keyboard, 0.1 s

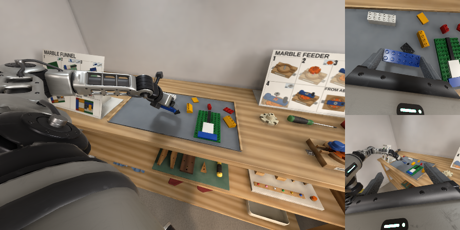R 380 105 15, -60 10 79, 80 -1 60, 110. L -24 364 513, 35 76 55, 84 1 -54, 95. Base. Head 43 40. Camera 1239, 0 64 76, 100 0 0

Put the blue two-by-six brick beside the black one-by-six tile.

L> d22 s2 e8 x10
